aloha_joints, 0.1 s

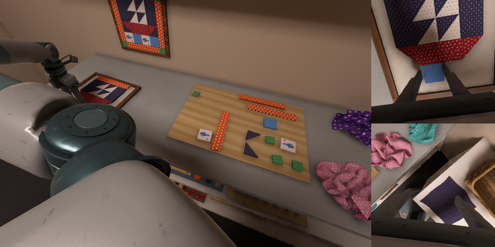R joints 105 67 -80 123 -72 106 -103, 452 -364 274, 0 0 -100, -32 -95 0, 128. L joints 72 123 -106 80 106 -62 -22, 45 863 23, 0 0 -100, 45 -89 0, 63. Torso joints 661. Base. Head 52 50. Camera 99 62 582, 39 51 -77, 79 -61 0
[1.260, 2.154, -1.842, 1.405, 1.850, -1.085, -0.376, 0.50, 1.828, 1.178, -1.404, 2.145, -1.261, 1.848, -1.792, 1.00, 0.661, 0.000, 0.000, 0.000, 0.911, 0.873]

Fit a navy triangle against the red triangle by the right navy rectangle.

[1.209, 2.183, -1.751, 1.482, 1.838, -1.124, -0.350, 0.50, 1.828, 1.179, -1.404, 2.145, -1.261, 1.848, -1.793, 1.00, 0.661, 0.000, 0.000, 0.000, 0.910, 0.873]
